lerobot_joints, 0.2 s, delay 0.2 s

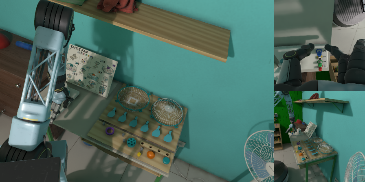R joints 24 38 21 129 -34 21 -116, 541 -42 100, -3 3 -100, -78 62 4, 33, tips 0 -29 175, 30 119 162, 0 28 178, -30 117 163. Torso joints 569. Camera -314 -245 1151, 67 -22 -71, -18 -97 14
{"j1.pos": 23.9, "j2.pos": 37.7, "j3.pos": 20.9, "j4.pos": 128.8, "j5.pos": -33.9, "j6.pos": 20.6, "j7.pos": -115.9, "grip.pos": 22, "thumb_x.pos": 0.0, "thumb_y.pos": -28.8, "thumb_z.pos": 175.4, "index_x.pos": 30.3, "index_y.pos": 119.2, "index_z.pos": 161.8, "middle_x.pos": 0.0, "middle_y.pos": 27.8, "middle_z.pos": 178.0, "ring_x.pos": -30.3, "ring_y.pos": 117.2, "ring_z.pos": 163.5, "t1.pos": 568.7}

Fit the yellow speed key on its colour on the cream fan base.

{"j1.pos": 35.1, "j2.pos": 35.0, "j3.pos": 16.3, "j4.pos": 135.4, "j5.pos": -33.4, "j6.pos": 15.1, "j7.pos": -115.7, "grip.pos": 22, "thumb_x.pos": 0.0, "thumb_y.pos": -29.4, "thumb_z.pos": 175.1, "index_x.pos": 30.3, "index_y.pos": 123.3, "index_z.pos": 158.3, "middle_x.pos": 0.0, "middle_y.pos": 27.2, "middle_z.pos": 178.5, "ring_x.pos": -30.3, "ring_y.pos": 124.3, "ring_z.pos": 157.5, "t1.pos": 568.7}
